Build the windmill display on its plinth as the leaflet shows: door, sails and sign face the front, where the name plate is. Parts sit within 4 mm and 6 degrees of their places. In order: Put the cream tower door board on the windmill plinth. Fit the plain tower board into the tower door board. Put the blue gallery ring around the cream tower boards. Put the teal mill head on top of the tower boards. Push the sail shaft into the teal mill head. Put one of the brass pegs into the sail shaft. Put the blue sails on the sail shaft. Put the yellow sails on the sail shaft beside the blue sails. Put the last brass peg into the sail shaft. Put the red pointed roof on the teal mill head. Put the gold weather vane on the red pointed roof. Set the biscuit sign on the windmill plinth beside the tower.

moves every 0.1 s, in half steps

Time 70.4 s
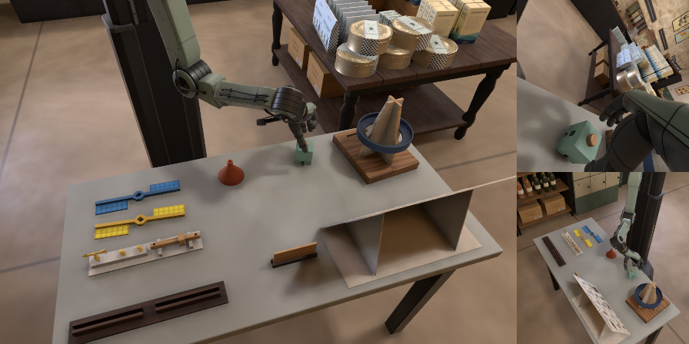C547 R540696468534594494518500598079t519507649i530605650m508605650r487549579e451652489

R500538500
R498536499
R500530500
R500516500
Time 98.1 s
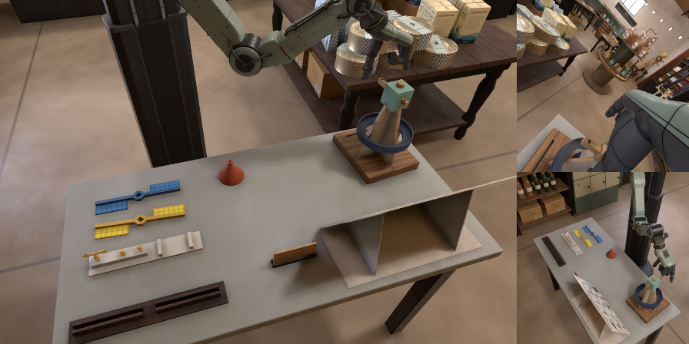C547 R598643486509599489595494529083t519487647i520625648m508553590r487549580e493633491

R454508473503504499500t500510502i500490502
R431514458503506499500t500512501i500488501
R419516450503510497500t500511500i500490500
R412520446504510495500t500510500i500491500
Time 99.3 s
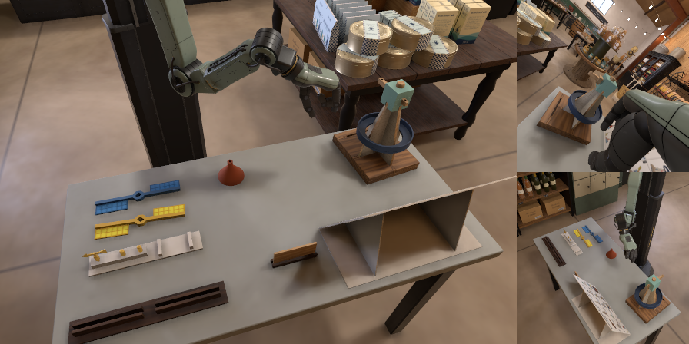C547 R545656454522597494597478509025t519525649i520585650m508553590r487549580e445653493

R414530446504510495500t500509500i500493500
R412530446503510497500t501504499i501491498m500500499r500500499
R412530446504510499500t500500499i500497500m500499500r500499500
R415528444504510501500t500499500i500499500m500500501
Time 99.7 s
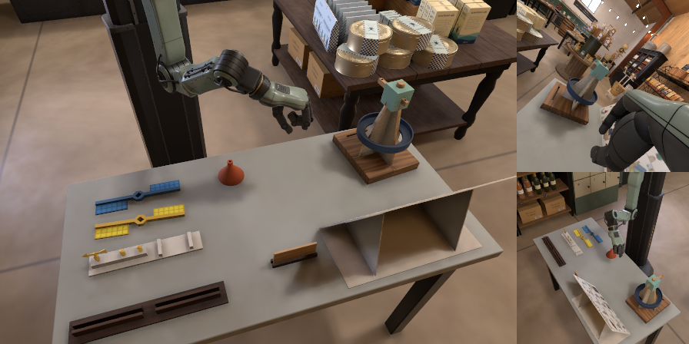C547 R526662442526597495597474501014t520532648i521577650m508552589r487548579e435654499

R415528444504508501500t501508499i501493499m500500499r500500499
R415530444504508501500t500500501i500501500m500501500r500501500
R415528444503510503500t499500500i500501500
R414528446505508504500t499498501i499505501m500500501r500500501
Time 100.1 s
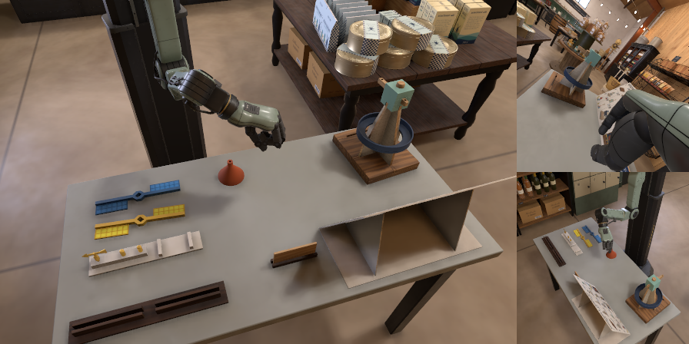C547 R510668431526596496596474495011t520534649i521576650m508553589r487549579e433654502

R415528444505508504500
R413528442505508506500
R413526444504508508500
R415526444505508506500
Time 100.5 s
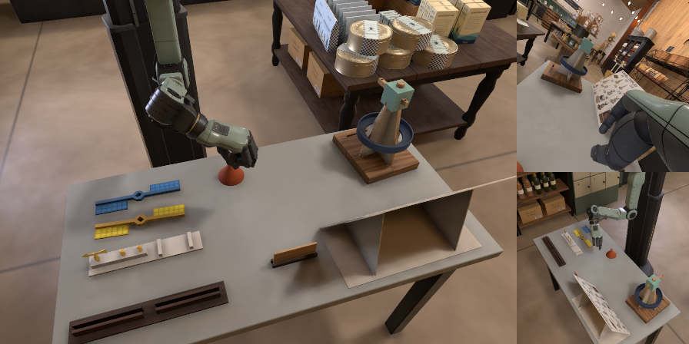C547 R488674418524597499596476487013t519534649i520579650m508553590r487548580e433654498

R415526442505508506500
R413526442504508508500
R413524444506508508500
R415524444506508508500
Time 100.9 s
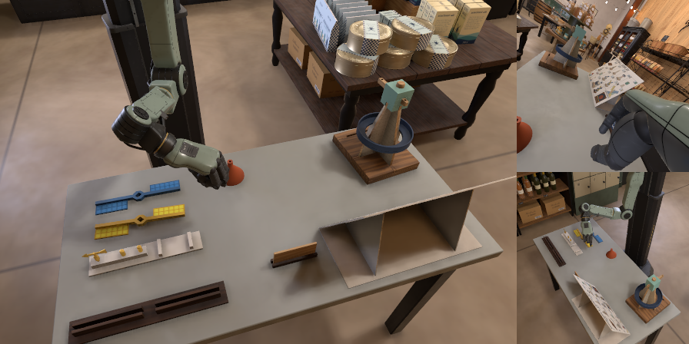C547 R469680405521598501596479480013t519534649i520579650m508553590r487548580e432653488

R415524442503508509500
R413524442503508509500
R413524444504508508500
R415524444504508508500
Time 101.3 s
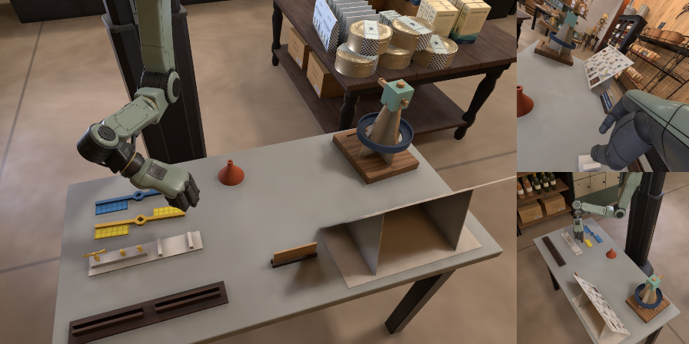C547 R452685394517598503595484475013t519534649i520579650m508553590r487548580e427651476

R415522442505508510500
R415522442505508510500
R417524445503508509500
R422524449502508507500
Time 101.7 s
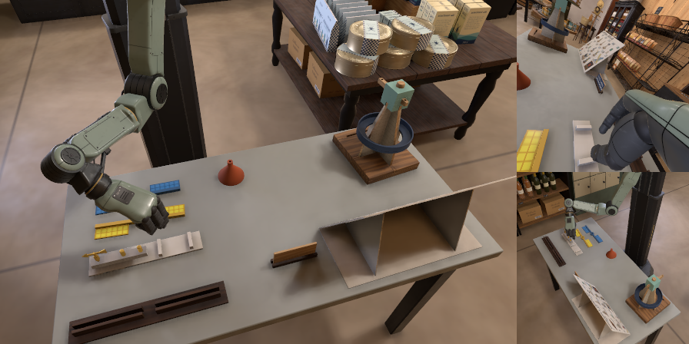C547 R431691381512599507594491468013t519534649i520579650m508553590r487548580e420645463

R432524456502508507500
R454524471502506507500
R479524485501504504500
R494520494
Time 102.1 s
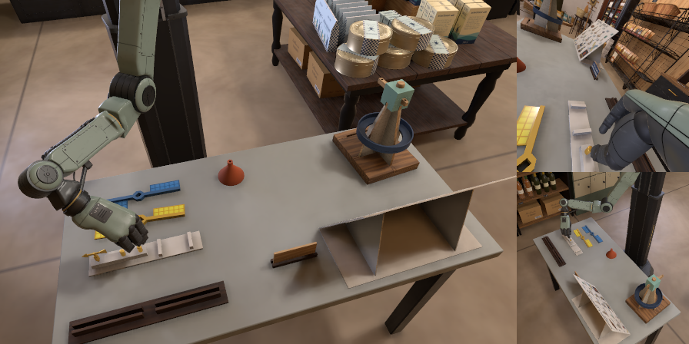C547 R420697374509599509593494463013t519534649i520579650m508553590r487548580e415641456

R499514497
R500510500
hold
R500504500
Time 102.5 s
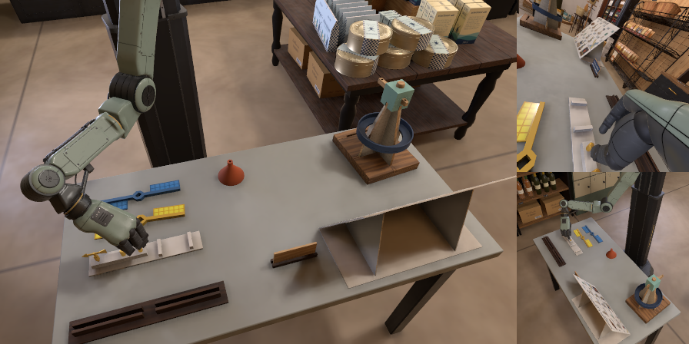C547 R420699373509599508593495463013t519534649i520579650m508553590r487548580e415641455

hold
R502500501
hold
R500502500
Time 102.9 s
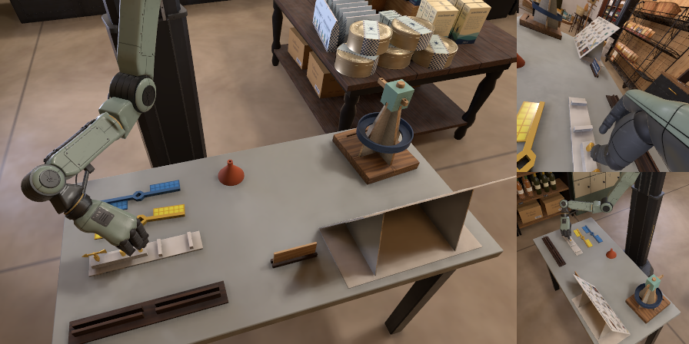C547 R420699373509599508593495463013t519534649i520579650m508553590r487548580e415641456

R499518502
R499534502
R501540503
R500534500
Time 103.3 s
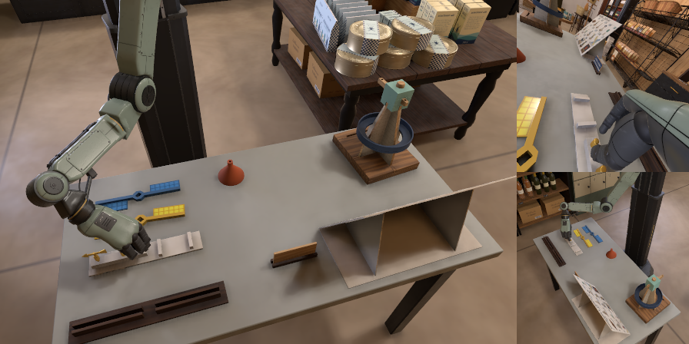C547 R420704374509599508593495463013t519534649i520579650m508553590r487548580e415641455

R500518500
R500504500
hold
hold
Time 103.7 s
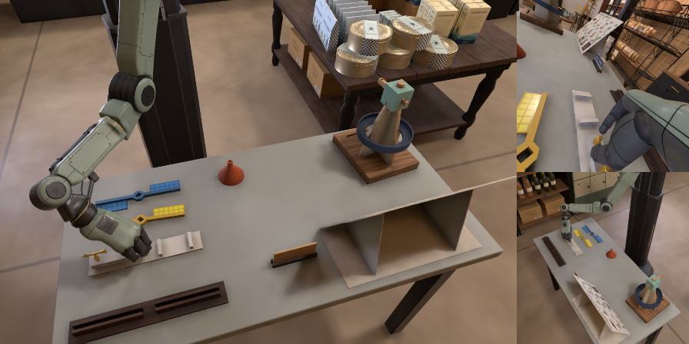C547 R420708374509599508593495463013t519534649i520579650m508553590r487548580e415641455

Rt500506500i500495500
Rt500507500i501494500
Rt500507500i501493500
Rt500506500i501493500
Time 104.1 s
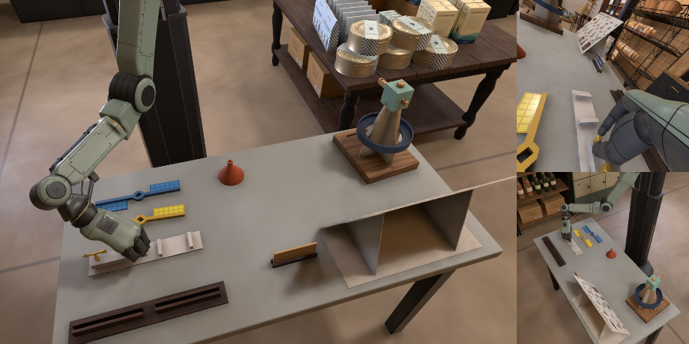C547 R420708374509599508593495463002t519541649i521572651m508552590r487548580e415641455

Rt500506500i501494500
Rt500504500i501493500
Rt501504498i501495498m500500499
Rt501508497i501492497m500500497r500500497
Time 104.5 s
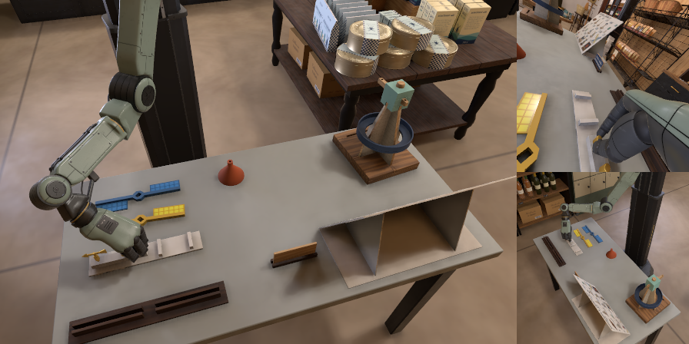C547 R420708374509599508593495463000t519542649i522569651m508553589r487548580e415641455

Rt501512495i501490495m500499496r500500496
Rt501512496m500500496
R500490500m500500496r500500497
R500470500t502510497m500500496r500500497
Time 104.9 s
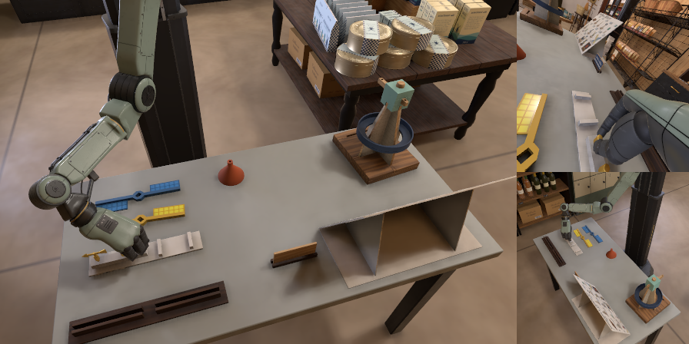C547 R420706374509599508593495463000t519544648i522569650m508552584r487549575e415641455

R500458500m500500496r500500497
R500456500m500500496r500501497
R500466500m500500496r500501497
R500484500
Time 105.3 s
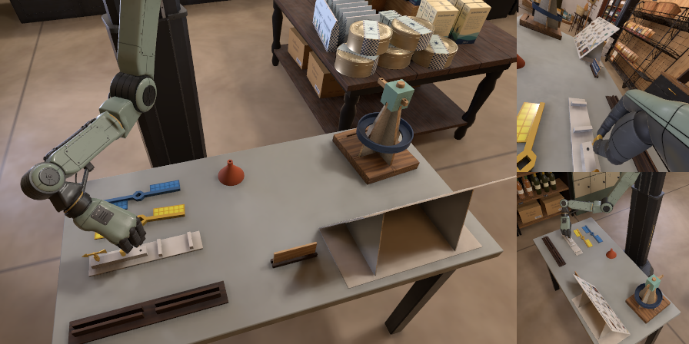C547 R420698374509599508593495463000t519544648i522569650m508553579r487550571e415641456

Rm500501497r500501497
hold
hold
R524492512500498500500m500501499r500501499
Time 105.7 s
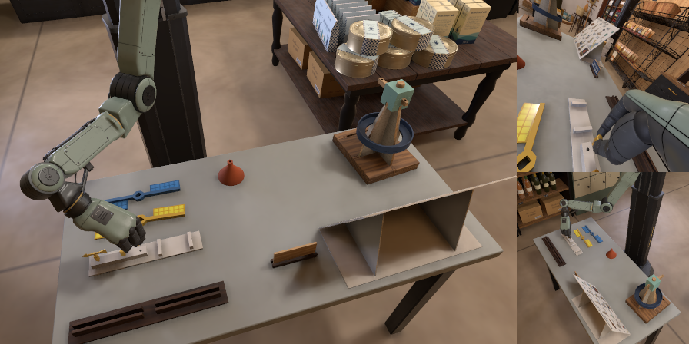C547 R420698374509599508593495463000t519544648i522569650m508554577r487550568e415641456

R551484524500496500500
R573476533500492500500
R589470538500490500500
R594468540500490500500
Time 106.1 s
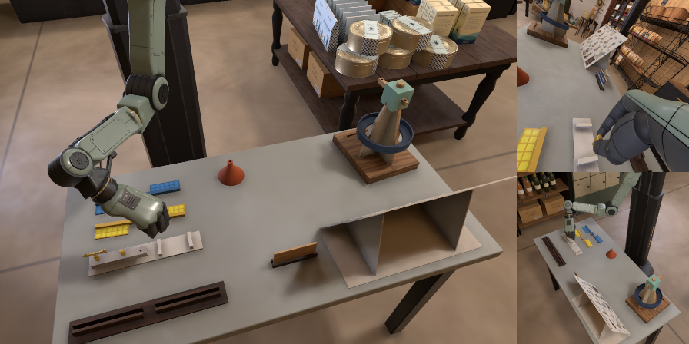C547 R435693380508599508595495468000t519544648i522569650m508554576r487551568e422646463

R594466542501490498500
R594466542501488498500
R594466542501488498500
R594468542501488498500
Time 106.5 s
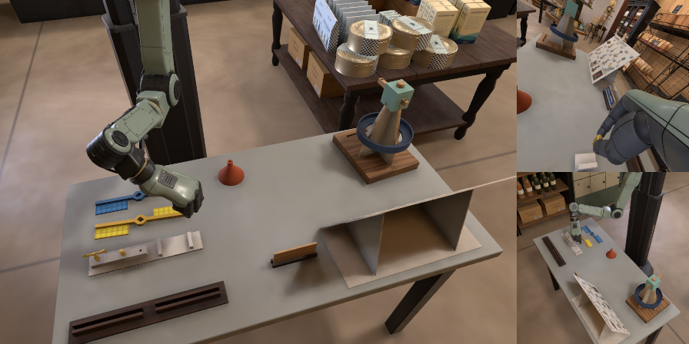C547 R458684391506599508597496477000t519544648i522569650m508554576r487551568e429649471

R596468540501488498500
R596468540501488498500
R596468540501486498500
R594468540501486498500
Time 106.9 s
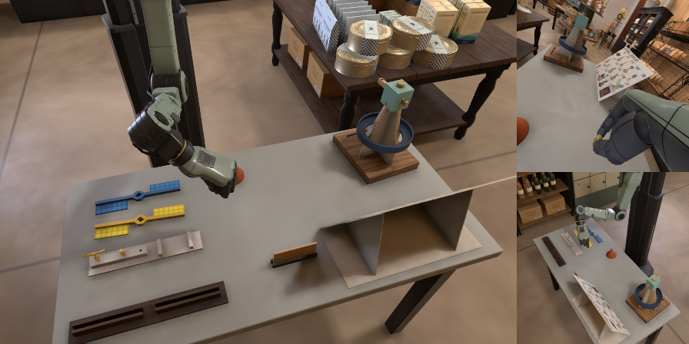C547 R477678399505600508599496486000t519544648i522569650m508554576r487551568e435650475

R594468540501488498500
R596468540501488496500
R596468540501488496500
R594468540501490498500
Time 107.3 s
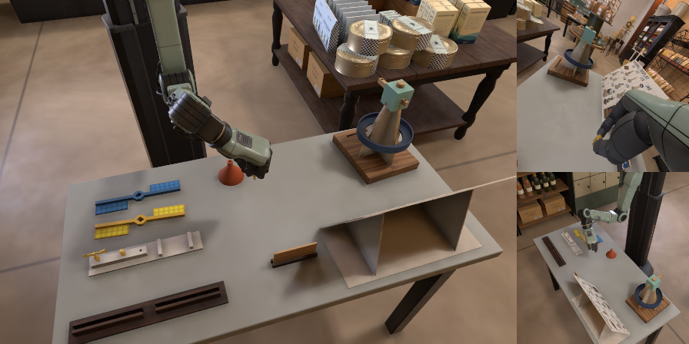C547 R501670410505599509600495497000t519544648i522569650m508554576r487551568e441650475

R596468540501490498500
R597468538501488498500
R597466538501490498500
R594466540501490498500
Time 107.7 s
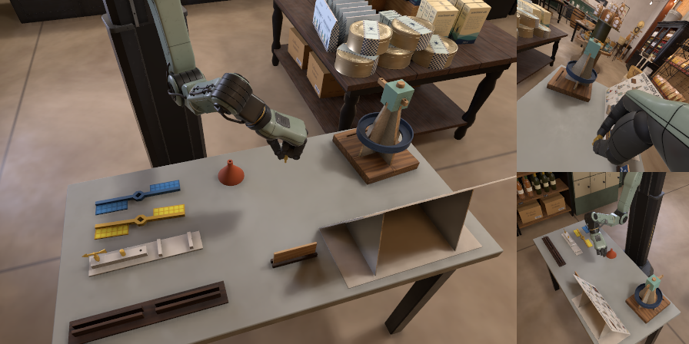C547 R519664418504599509600496504000t519544648i522569650m508554576r487551568e449648473

R594466540501490498500
R596466540501490498500
R596466540501492498500
R594466540501492498500
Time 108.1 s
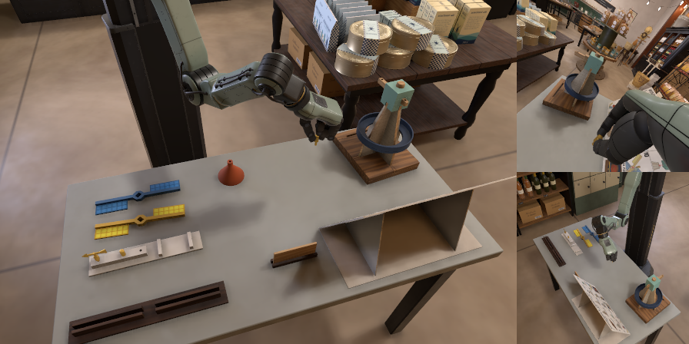C547 R543656429503599510599496512000t519544648i522569650m508554576r487551568e461645470

R594464542501492498500
R594462542501492498500
R594462540501492498500
R594464540501492498500
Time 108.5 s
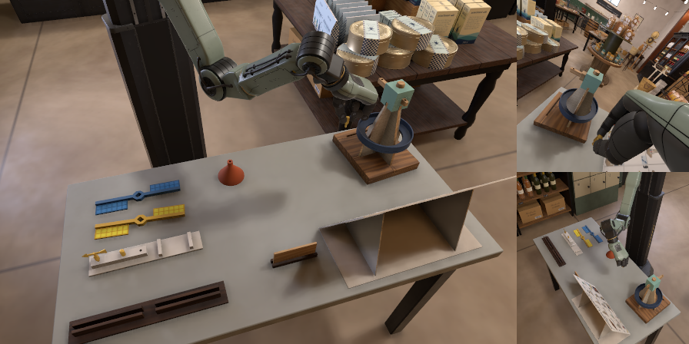C547 R564647438502599511598496519000t519544648i522569650m508555576r487551568e475638467

R594464542501492498500
R594462542501492498500
R592462541501492498500
R592464541501494498500
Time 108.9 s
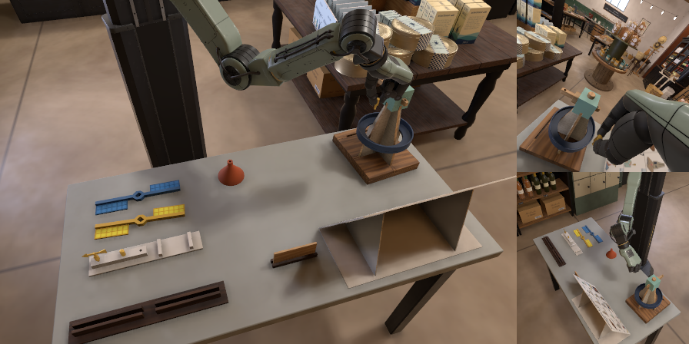C547 R582641447501599511597496524000t519544648i522569650m508554576r487551568e490629467

R594464540501494496500
R594464542501492496500
R588468540499492497500
R568486531499494497500
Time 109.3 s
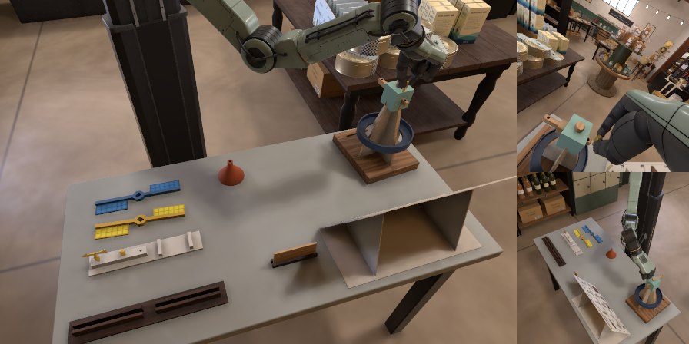C547 R604633458501599512595496531000t519544648i522569650m508555576r487551568e504616468

R544508520499496497500
R519526508
R504534501
R498530499
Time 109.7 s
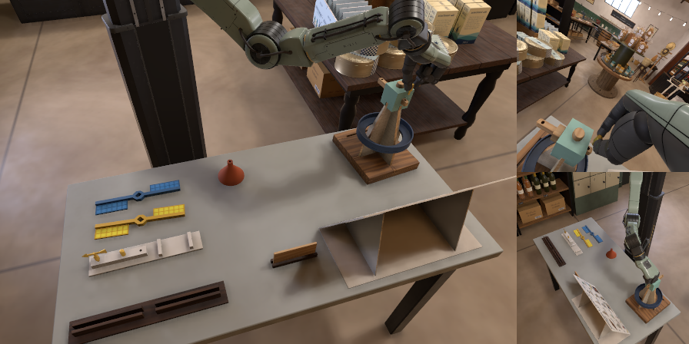C547 R608638460501599511595495532000t519544648i522569650m508555576r487551568e507614470

R498520499
R498512499
R500506500
R500502500
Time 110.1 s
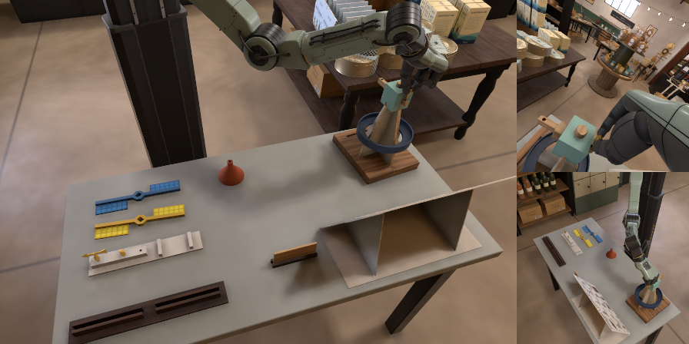C547 R608641460502599511595495532000t519544648i522569650m508555576r487551568e506616471

hold
hold
R500502500501500504500
R500506500502500507500
R501506498503500505500
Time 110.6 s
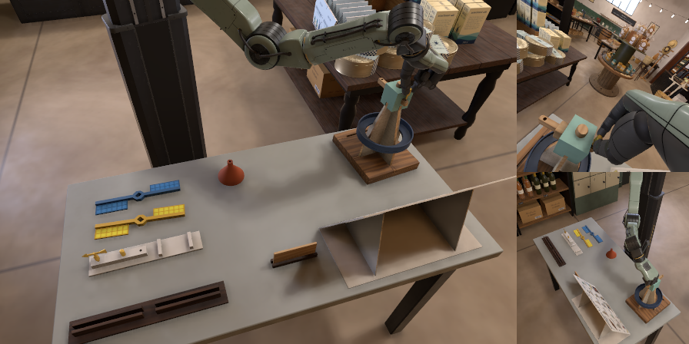C547 R608641460499599512595497532000t519544648i522569650m508555576r487551568e507615470

R501506498
R498506499
R497506501
R500506500
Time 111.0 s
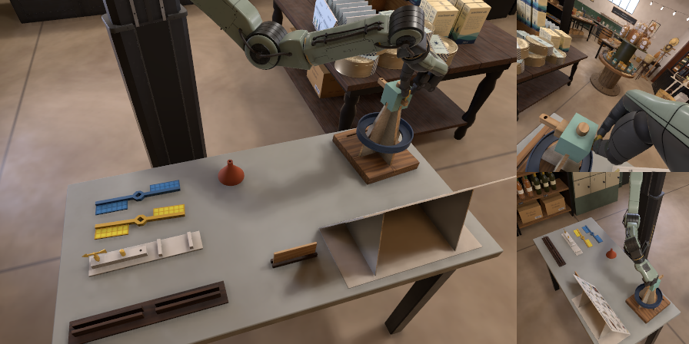C547 R608643460498599513595498532000t519544648i522569650m508555576r487551568e507615470

R500506500
R500504500
hold
hold
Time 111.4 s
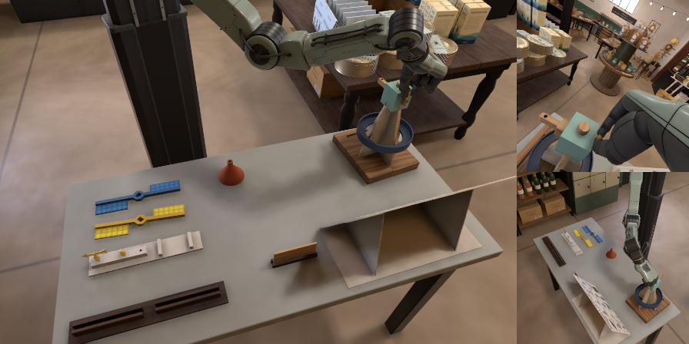C547 R608644460498599513595498532000t519544648i522569650m508555576r487551568e506615470

R500508500
R499516502499500502500
R499512502
hold
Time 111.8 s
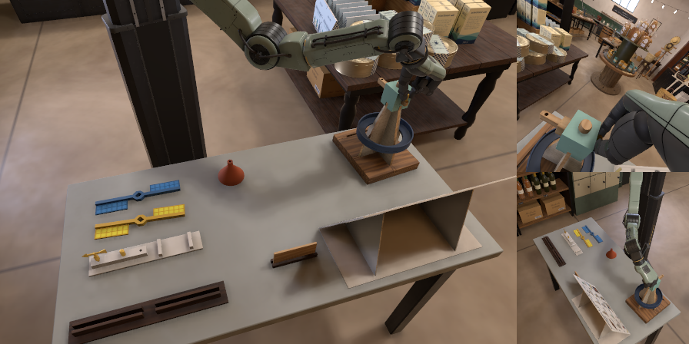C547 R608646460497599512595499532000t519544648i522569650m508555576r487551568e506615471

hold
Rt502508498i501492498
Rt501503499i501497499
Rt500499500i500500499
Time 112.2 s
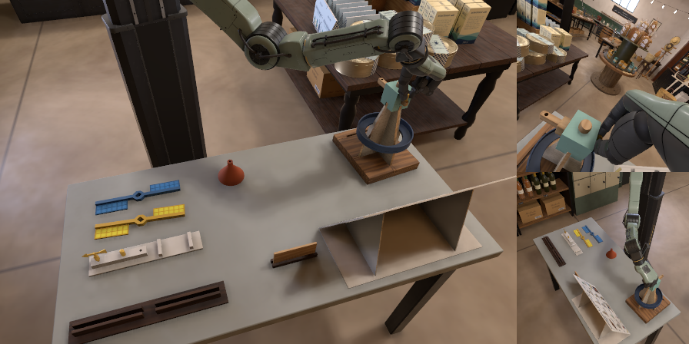C547 R608646460497599512595499532000t519543649i522569650m508555576r487551568e506615471

Ri500501500
Rt500499500
Ri500501500
Rt500497500i499503500
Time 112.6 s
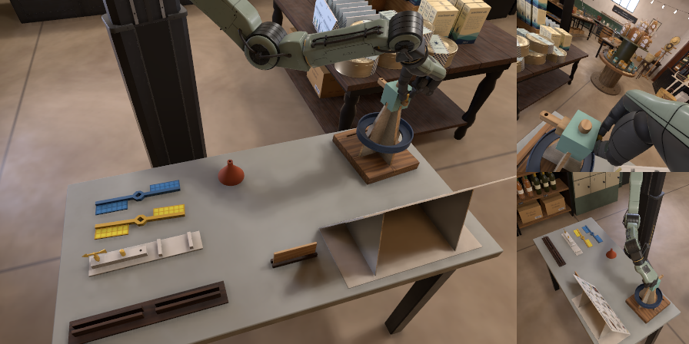C547 R608646460497599512595499532003t519541649i522571650m508554576r487551568e506615471

Rt500496500i499504500
Rt500497500i499502500
Rt500499500
R501496498
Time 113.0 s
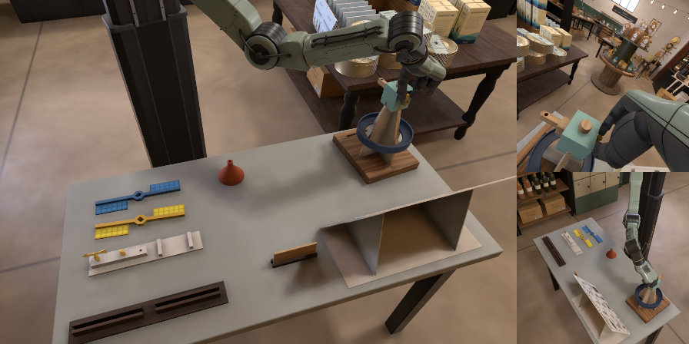C547 R608646460497599512595499532007t519538649i521574650m508554576r487551568e506615471

R502476494
R502456492m500500502r500499504
R502450492i500501500m500498508r500498507
R502456492m500499505r500497508
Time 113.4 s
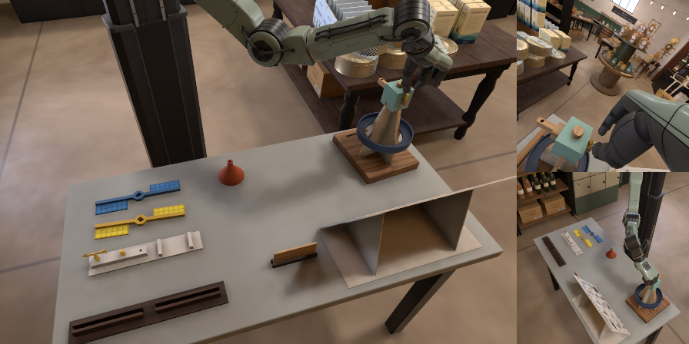C547 R608637458497599512595499532007t519538649i521574650m508553581r487549573e508612469

R501472496m500499507r500499506
Rt501499500m500501505r500500504
Rr500500503
Rm500500503
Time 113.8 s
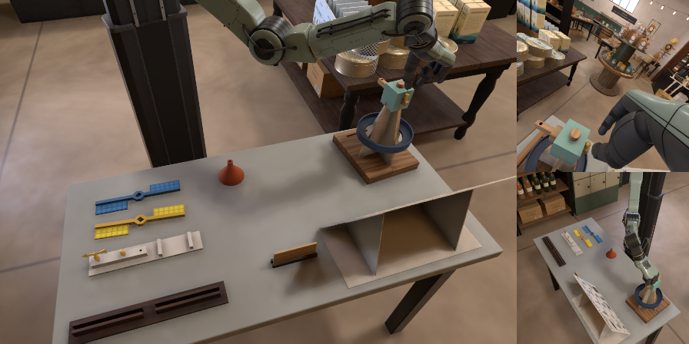C547 R609635458497599512595499532008t520537649i521575650m508553587r487548579e509611469

hold
Rt500495501i499507501
Rt499480503i498524503m500500502
Rt500465502i499538501
Rt501462499i500536498
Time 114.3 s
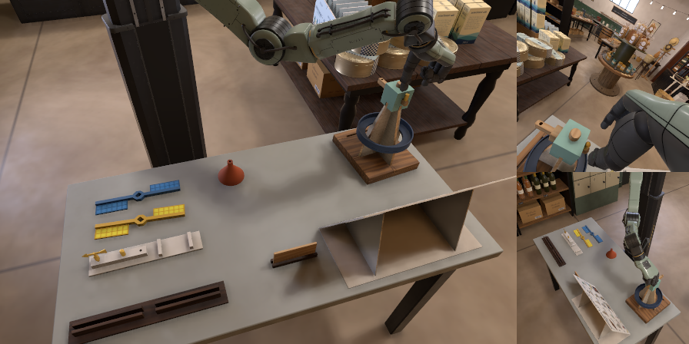C547 R609635458497599512595499532040t519517652i519600653m508553590r487548579e509610469

Rt501470496i501525495
hold
hold
hold
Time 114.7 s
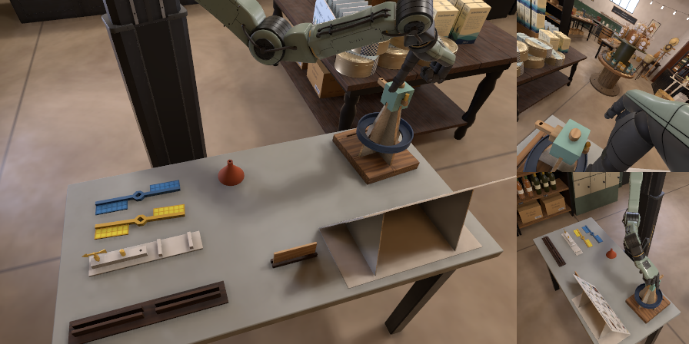C547 R608635458497599512595499532080t520488648i520621650m508553590r487548579e509610469

R476508495500502500500t499501500i499499500
R449516490500506500500t499505501i499496500
R423526487502510501500t500508501i500493500
R409530484503512503500t500510501i500494499
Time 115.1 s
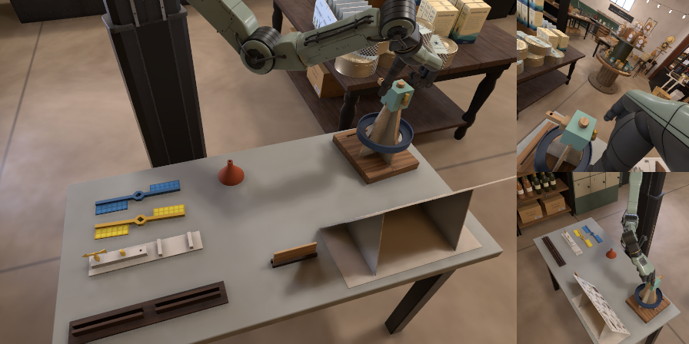C547 R601637457498599512596498529073t519491648i519614651m508553590r487548579e502620469

R400534484507514504500t500510500i500495498
R400534484510514503500t500510500i500495499
R401534482510512503500t500510500i500493500
R401534482509512505500t500509498i500491495
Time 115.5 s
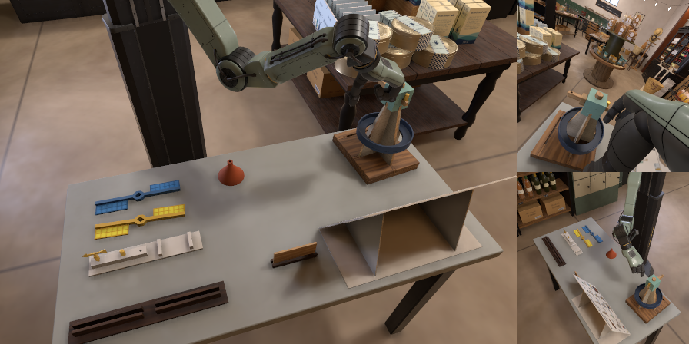C547 R579645453499598517598498518057t520504649i520607650m508553590r487548579e485634471

R401536482509512505500t500510492i500490490
R399536481511512505500t501510486i501491485
R399536481509512505500t502509482i502491486
R401536482509512505500t501504490i501496492
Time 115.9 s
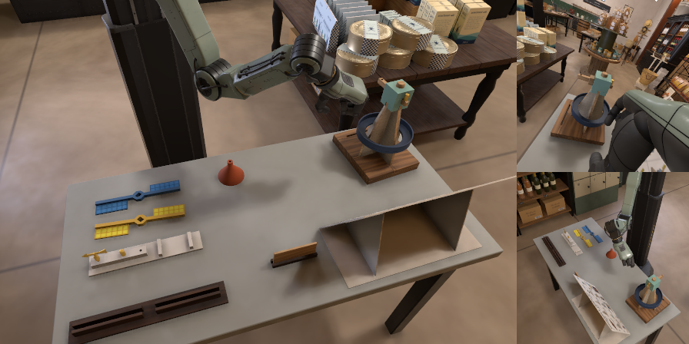C547 R557652449499597524600499508035t521519638i521593636m508553590r487548579e468643474

R401536482507512504500t501504494i501497496
R401536482505512504500t501505498i500501503m500500499
R400538484505510504500t500500499i500500499m499500500
R400538484503510503500t499498503
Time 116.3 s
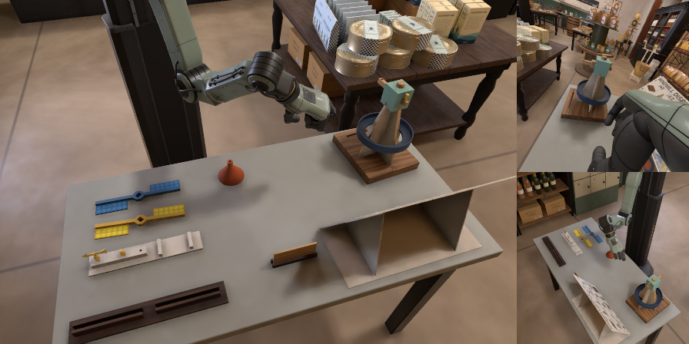C547 R536660445500596529600500499027t522525629i522590633m508553589r487548579e452650480

R400538484501510504500t499499504i501497497m500500499r500500499
R401536482501510504500t500500499i500500499m501500500r500500501
R402536484499510504500t500500498i500499500r500500501
R402538484499510504500t501502498i500498500m500500499r500500499
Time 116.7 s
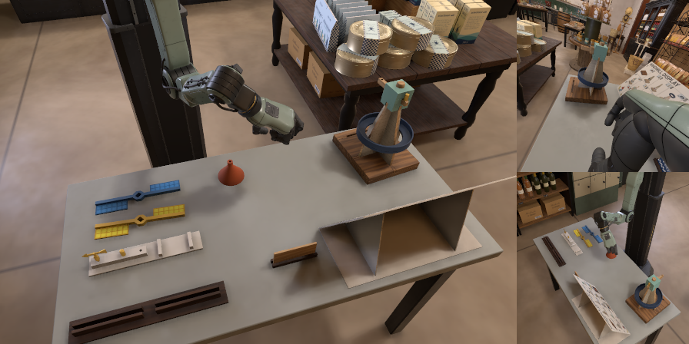C547 R511669441502596529599501489028t521523630i522588630m508553589r487548580e440653489

R400538484497512503500t501501499i500500501m499500500r499500500
R400536484494512505500i500499500r500500499
R400536484494510505500t500500499i500501500r500500501
R402536484494510505500i500501500
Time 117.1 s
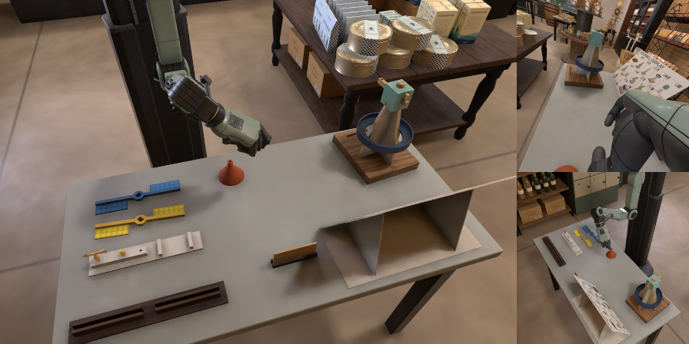C547 R489677438503596526598502481027t522524629i522587630m507553589r487548579e433654500

R400536484494510505500
R400536486494510506500
R400536486494510506500
R400536486492510506500
